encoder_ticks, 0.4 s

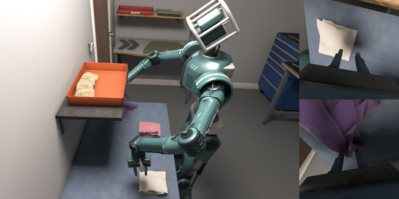R joints 68 35 -104 61 -110 41 -141, 594 -279 45, 35 0 -94, -2 100 0, 35. L joints 74 64 -111 99 -100 62 -52, 370 355 84, -12 1 -99, 99 0 -12, 39. Torso joints 493. Base. Camera 392 1071 1028, -5 -83 -56, -100 2 6
2816,2444,863,2746,800,2511,443,35,2887,2779,789,3177,909,2757,1458,39,493,0,0,2048

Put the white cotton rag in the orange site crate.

2866,2491,836,2841,787,2538,490,35,2887,2779,789,3177,909,2758,1458,39,493,0,0,2048
